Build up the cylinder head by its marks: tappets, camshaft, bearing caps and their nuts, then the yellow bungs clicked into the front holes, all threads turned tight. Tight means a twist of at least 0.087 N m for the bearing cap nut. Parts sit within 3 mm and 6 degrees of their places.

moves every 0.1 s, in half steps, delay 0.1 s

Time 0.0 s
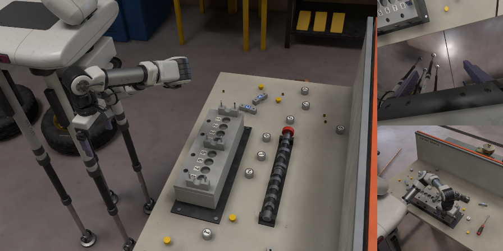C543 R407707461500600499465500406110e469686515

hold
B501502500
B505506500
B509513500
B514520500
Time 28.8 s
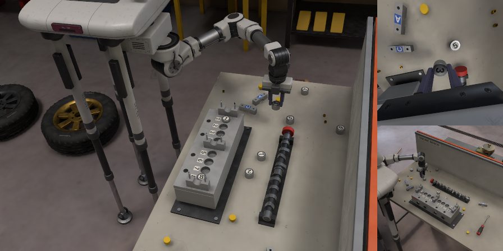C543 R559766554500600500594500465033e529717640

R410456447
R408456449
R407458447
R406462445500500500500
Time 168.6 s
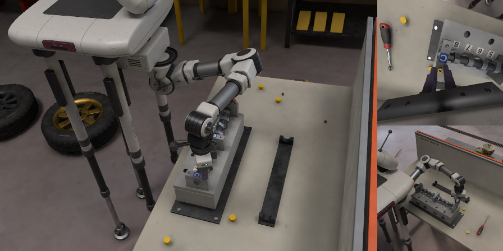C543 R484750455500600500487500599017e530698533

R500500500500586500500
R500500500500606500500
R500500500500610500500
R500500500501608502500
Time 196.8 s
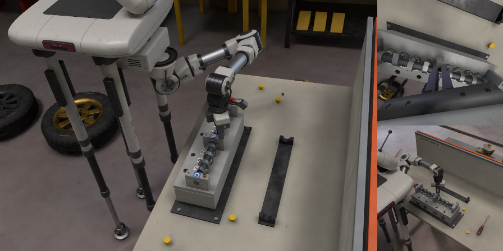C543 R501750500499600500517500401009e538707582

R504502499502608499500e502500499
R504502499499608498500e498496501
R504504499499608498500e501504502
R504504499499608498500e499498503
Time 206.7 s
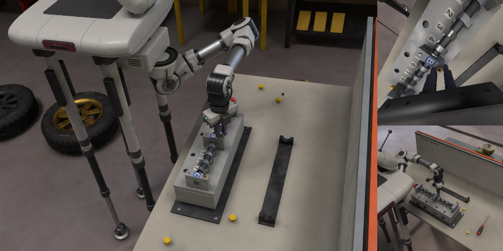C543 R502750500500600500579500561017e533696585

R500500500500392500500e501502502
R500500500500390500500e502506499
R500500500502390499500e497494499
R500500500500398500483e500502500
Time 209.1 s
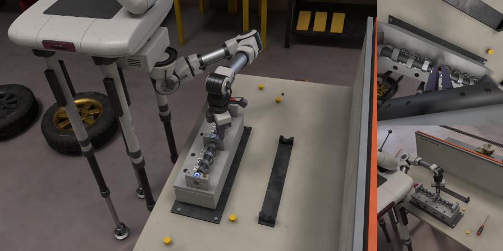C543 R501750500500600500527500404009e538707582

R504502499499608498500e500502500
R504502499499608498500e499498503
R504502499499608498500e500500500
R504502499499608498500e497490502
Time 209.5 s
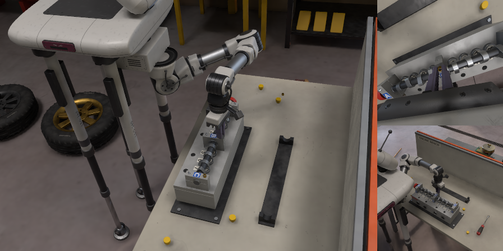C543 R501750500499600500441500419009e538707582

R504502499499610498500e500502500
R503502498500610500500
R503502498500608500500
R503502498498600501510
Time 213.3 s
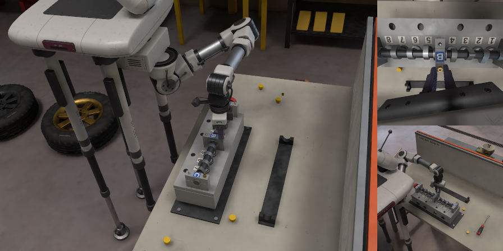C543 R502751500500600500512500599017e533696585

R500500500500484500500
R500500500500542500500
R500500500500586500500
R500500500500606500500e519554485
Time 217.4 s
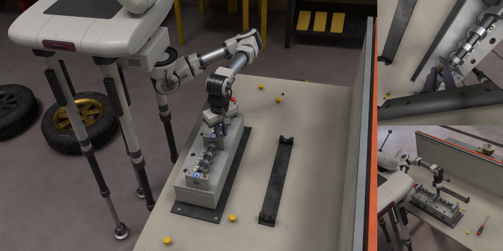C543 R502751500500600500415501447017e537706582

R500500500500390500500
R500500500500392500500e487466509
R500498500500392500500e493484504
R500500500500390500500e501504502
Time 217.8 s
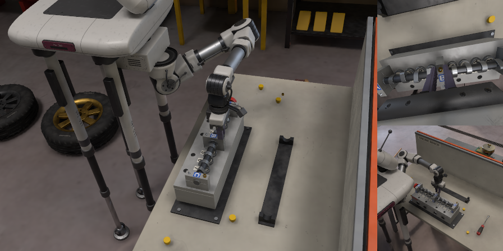C543 R502751500500600500470500405017e534697585

R500500500500390500500e497494502
R500500500500392500500e500500500
R500500500500392500500e500500500
R500500500500392500500e502506499
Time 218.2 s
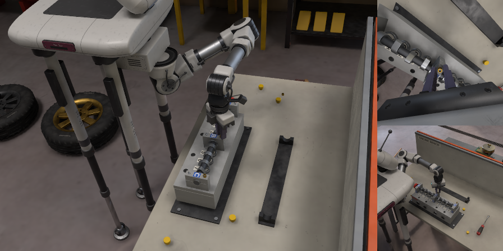C543 R502751500500600500557500418017e533696585

R500500500500390500500e502506499
R500500500500390500500e500500500
R500500500500392500500e499500498
R500500500502392499500e497494499
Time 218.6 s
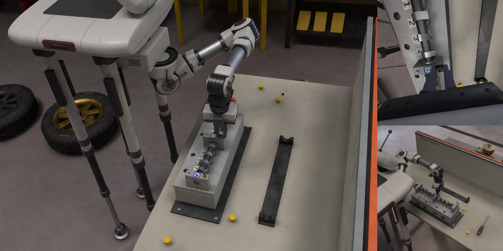C543 R502751500500600500599500484017e534696585

R500500500502390499500e502502499
R500500500500390500500e500500500
R500500500499392498500e501504502
R500500500502392499500e498494501
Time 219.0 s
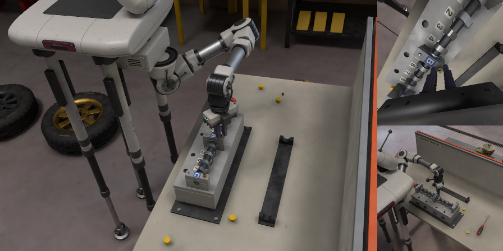C543 R502751500500600500580500560017e534696585

R500500500500392500500e498496501
R500500500500390500500e502504499
R498500501500390500500e500502500
R500500500500398500483e503508498
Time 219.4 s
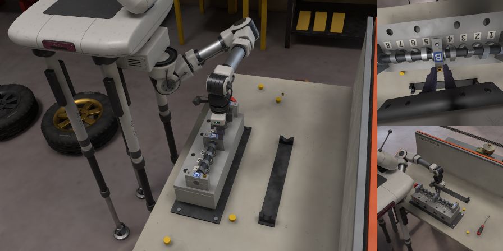C543 R502751500500600500512500599017e534696585

R500500500502436499500e507514496
hold
R500500500500496500500
hold
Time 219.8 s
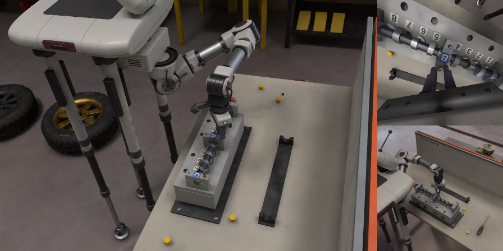C543 R502751500500600500474500597017e534698584

R500500500
hold
hold
hold
R500500500500546500500
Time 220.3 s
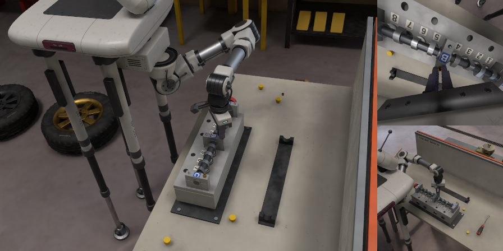C543 R502751500500600500473500596009e534698585

R500500500500590500500
R500500500500606500500e519554485
R500500500500608500500e516546487
R500500500500608500500e505514497
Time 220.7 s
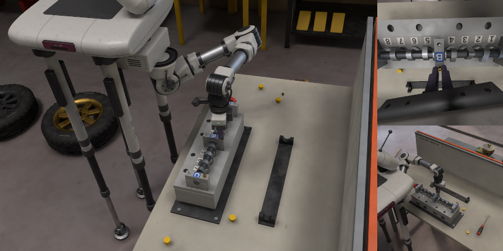C543 R502751500500600500525500597009e537705583

R500500500500608500500e502504499
R501500502500608500500e499498503
R501500502501608502500e501502502
R501500502501608502500e499498503
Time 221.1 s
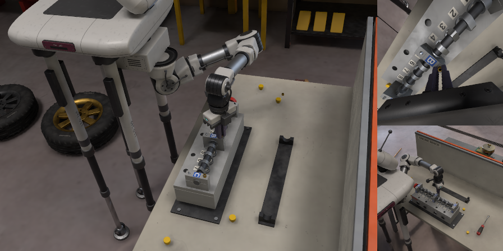C543 R501751499500600500587500550009e538707582

R501500502500608500500e501504502
R501500502500608500500e499498503
R501500502500608500500e501502502
R504500502500608500500e498494504
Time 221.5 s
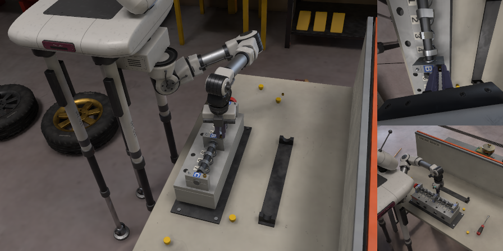C543 R501751499500600500598500482009e538708582

R504500502500608500500e501502504
R504500502500608500500e498498501
R504500502500608500500e500502500
R503500501500608500500e498494501
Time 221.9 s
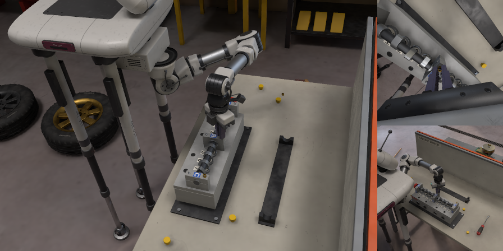C543 R501751500500600500547500412009e538708582

R504500499500604500500
R504500499500582500500e497492499
R504500499499558498500e494482506
R504500499499548498500
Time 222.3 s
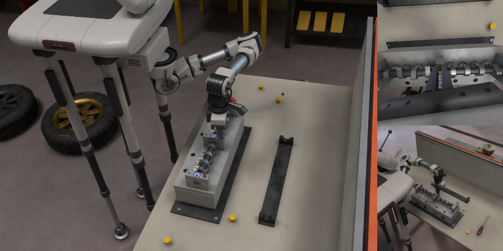C543 R501751500499600500477500403009e538708582

R504500499501546497500
R504500499499534498500
R504500499499522498500
R500500500500494500500
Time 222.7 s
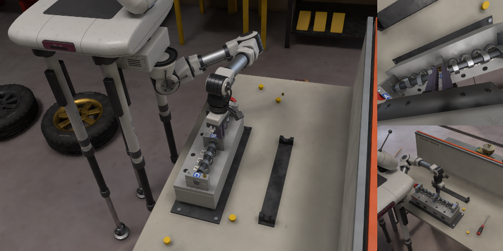C543 R501751500500600500448500414009e538709582

hold
hold
hold
hold
R500500500500498500510
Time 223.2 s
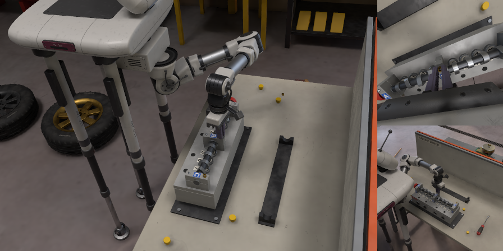C543 R501751500500600500450500413009e538709582

hold
hold
hold
hold
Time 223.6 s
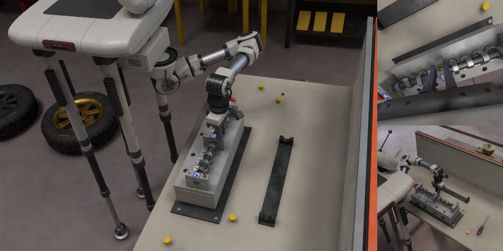C543 R501751500500600500451500413019e538709582

hold
R500494500
R500482500
R500470500e494478499
R500466500e487456506
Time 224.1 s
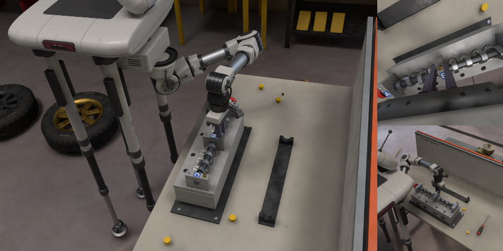C543 R501749500500600500451500413019e538708582

R500470500502500499500e484448508
R500484500
hold
hold
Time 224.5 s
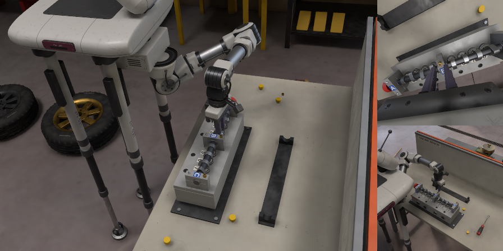C543 R501743500500600501451501413019e535700582

hold
hold
B494499500
B481496500
B465492500
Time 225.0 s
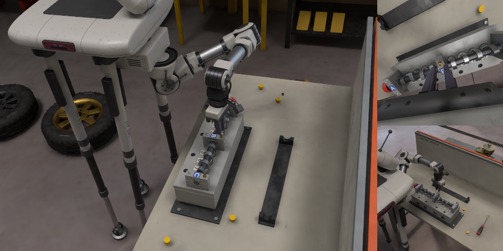C543 R501744500500600501451501413019e535700583

B453490500
B446489500
B445488500
B449489500
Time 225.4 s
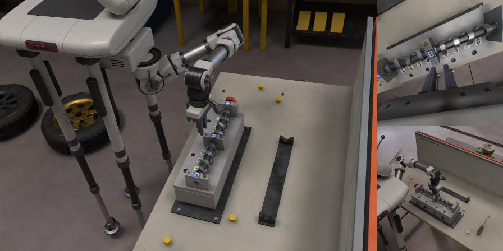C543 R482744503500600501451501413019e516700585

B458491500
R503500501 B472494500
B488497500
hold
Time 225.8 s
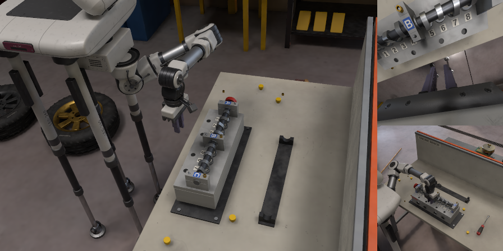C543 R463743505500600501451501413019e498700588

hold
hold
hold
hold
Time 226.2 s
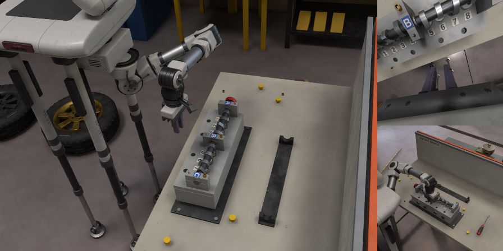C543 R463743505500600501451501413019e497700588

hold
R515500512500492500509
R529500526500480500500
R551502543500468500500
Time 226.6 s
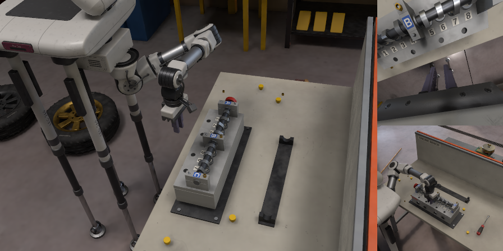C543 R464743506500600501453501412019e497700589

R569502557500456500500
R582502568500448500500
R587502572500446500500
R587504572500446500500
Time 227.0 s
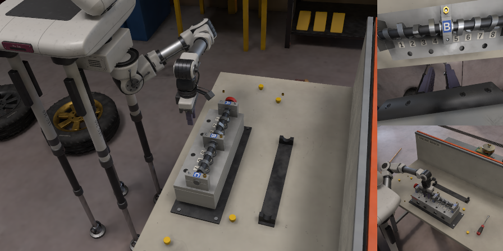C543 R475744516500600500477500403028e492702606

R587504572502446499500
R587504572502446499500
R587502572500446500500
R587502572500444500500
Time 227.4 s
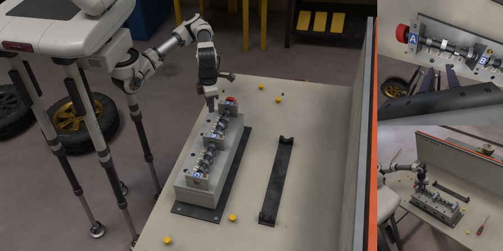C543 R494744532499600500517501401028e484704622

R587502572502444499500
R586504570502446499500
R586506570502446499500e478494522
R586514570502446499500e482496519
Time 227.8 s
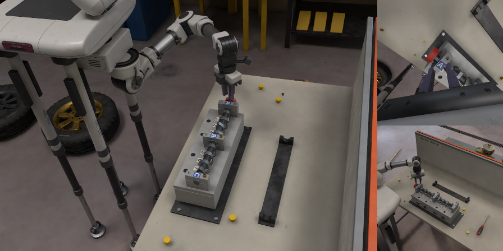C543 R515745549499600500559501419028e478705630

R586522570501446497500
R583534567501446497500
R579544565500446500500
R578552563500446500500
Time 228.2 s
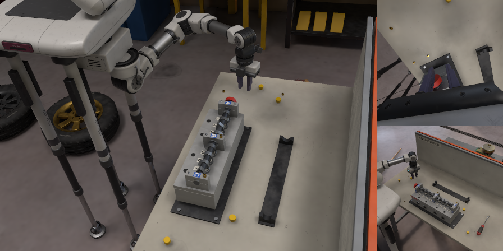C543 R533750565499600500586501450028e475706633

R577556561502444499500
R574556561502444499500
R576556560501446497500
R576556560501446497500
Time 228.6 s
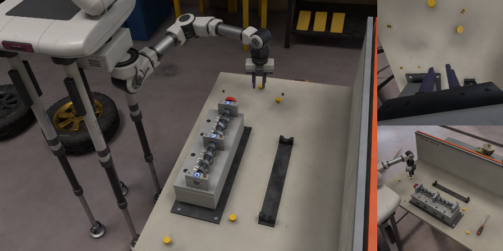C543 R549761579499600500599501489028e477711633

R576556560502446499500
R575558558502446499500
R576558560502446499500
R575556558502446499500
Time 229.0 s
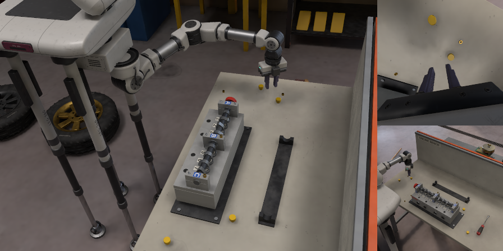C543 R565773592499600500596501529028e482717628

R569554553501450497500
R546552532501464497500
R523546513502478499500
R510532501
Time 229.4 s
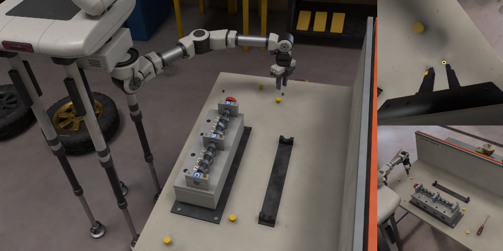C543 R578784604499600500580501560028e489724620

R503516498
R501506497499500498500
hold
hold
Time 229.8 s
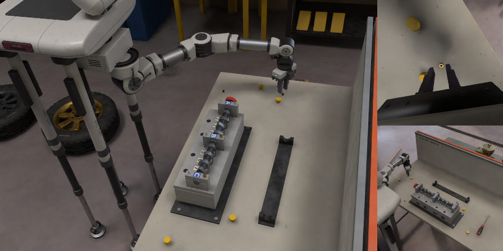C543 R580789604500600500577500564028e490726618

hold
R500500500
R500504500500514500500
R501510502500538500500
R503516501500556500500
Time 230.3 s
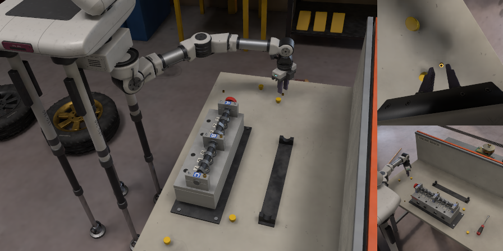C543 R580789604500600500579500561028e490726619

R503518501500562500500
R501520502500550500500
R501522502500526500500
R501518502
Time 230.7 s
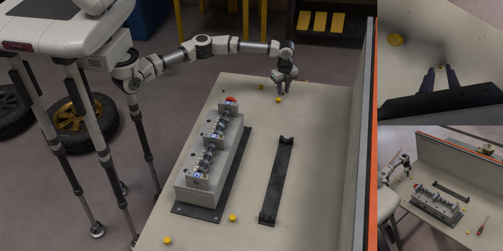C543 R580792604500600500596500528028e490728618

R500510500
hold
hold
hold
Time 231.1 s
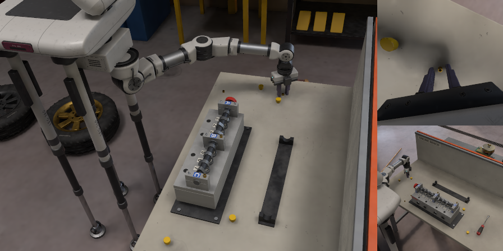C543 R580795605500600500598500522028e490730618

hold
hold
R501498502
hold
R502500499
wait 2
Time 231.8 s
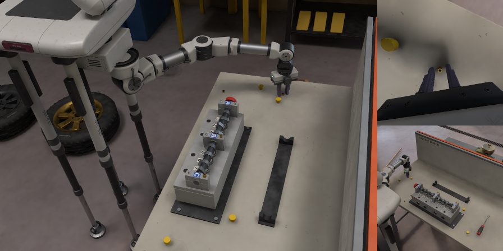C543 R580795605500600500598500522028e490730617

R500500500500500500472
hold
hold
hold
hold
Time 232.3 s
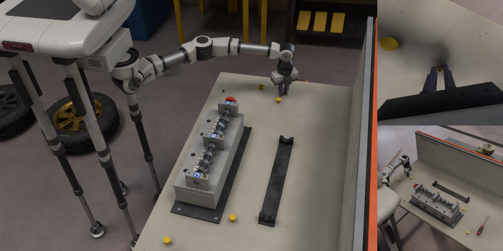C543 R580795605500600500598500522010e491730617

hold
R500498500
R500484500500498500500
R497464499500492500500
R485442488500470500500
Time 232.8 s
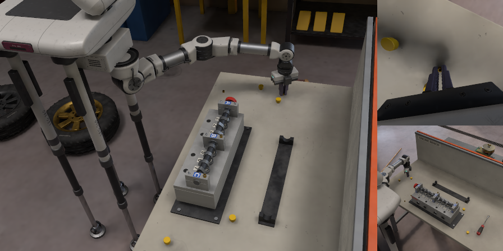C543 R580795604500600500598500522009e490729617

R471430474500446500500
R456432455500432500500
R441442444499426503500
R434448438499424503500
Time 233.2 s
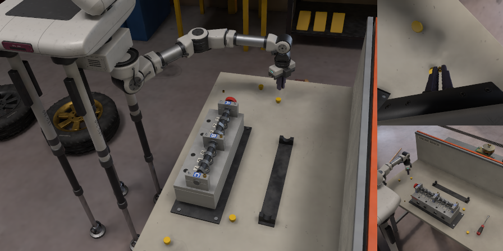C543 R576782601501600500588499548009e487721623

R433448436500424500500
R433448436500424500500
R431448436498424501500
R433448436499424503500
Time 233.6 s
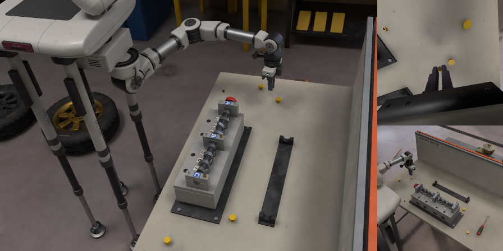C543 R561769585501600500543499590009e480712629

R433448436499424503500
R433448436500424500500
R433448436500424500500
R433448436499424503500e489456491
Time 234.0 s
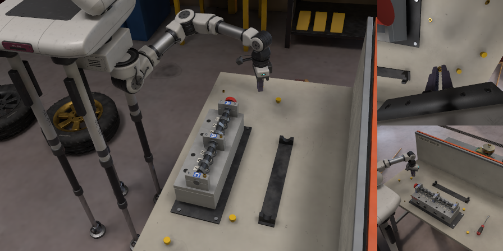C543 R546759572501600500488500599009e476702630

R432450435499424503500e497480492
R432452435500424500500e498478489
R432456435500424500500e504486488
R431468433500426500500e509488482
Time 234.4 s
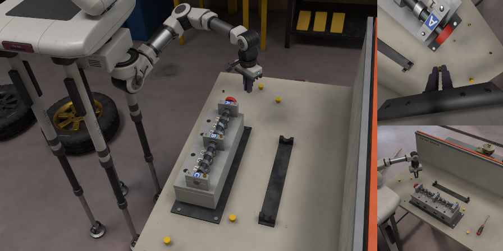C543 R532748558500600500437500578009e475695629

R435484435499430503500e517502482
R454508456499448503500e514510488
R478524478500470500500e509514496
R494524494500488500500e506510498
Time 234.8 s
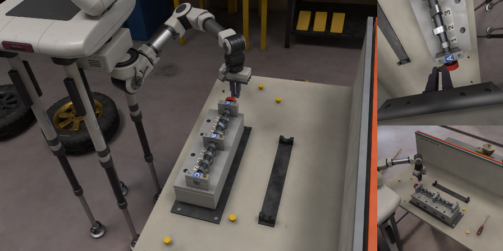C543 R519744545500600500408500540009e477695626

R499514498
R500508500
hold
hold
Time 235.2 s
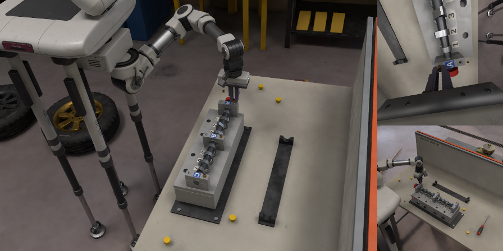C543 R518748544500600500406500535009e478696626

hold
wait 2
R503504501
R504508502
R504508502
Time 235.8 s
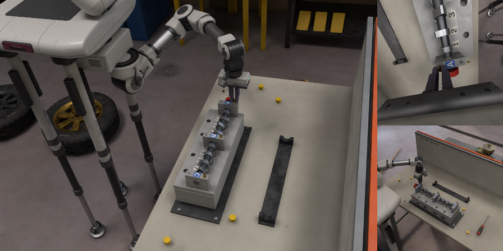C543 R518749544500600500406500535009e478696626

R501508502
R500508500
R500508500
hold
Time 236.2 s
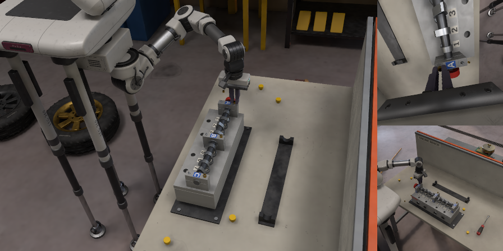C543 R519750545500600500406500535009e478697626

hold
R502504499500544500500
R502504499500588500500
R502504499498608501500
R502504499498610501500
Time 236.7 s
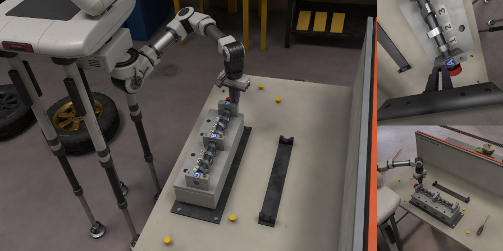C543 R519750545500600500416500554009e479700626

R500504500500610500500
R500504500500610500500
R500504500498612501500e503512501
R500504500498612501500
